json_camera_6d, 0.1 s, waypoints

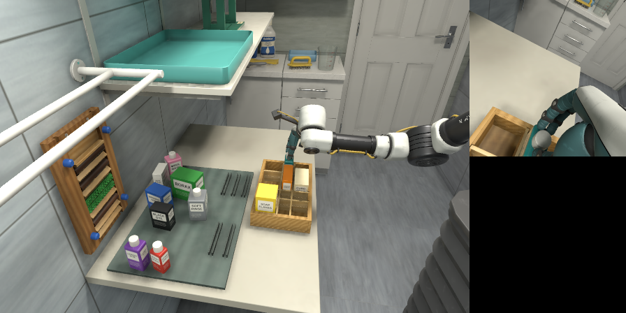R 193 -13 1099, -20 79 58, 23 -54 81, 23, tips 15 24 125, 24 62 126, 7 63 125, -10 43 56, -22 42 51. Base. Camera 696, -2 -84 -54
{"arm": {"position": [0.193, -0.013, 1.099], "rotation": [-0.953, -0.294, 0.077, 0.232, -0.541, 0.808], "gripper": 0.023, "thumb": [0.015, 0.024, 0.125], "index": [0.024, 0.062, 0.126], "middle": [0.007, 0.063, 0.125], "ring": [-0.010, 0.043, 0.056], "little": [-0.022, 0.042, 0.051]}, "base": [0.000, 0.000, 0.000]}

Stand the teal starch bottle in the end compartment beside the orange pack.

{"arm": {"position": [0.193, -0.013, 1.099], "rotation": [-0.952, -0.297, 0.075, 0.233, -0.542, 0.807], "gripper": 0.034, "thumb": [0.014, 0.023, 0.124], "index": [0.024, 0.070, 0.125], "middle": [0.007, 0.070, 0.125], "ring": [-0.010, 0.040, 0.060], "little": [-0.021, 0.040, 0.054]}, "base": [0.000, 0.000, 0.000]}
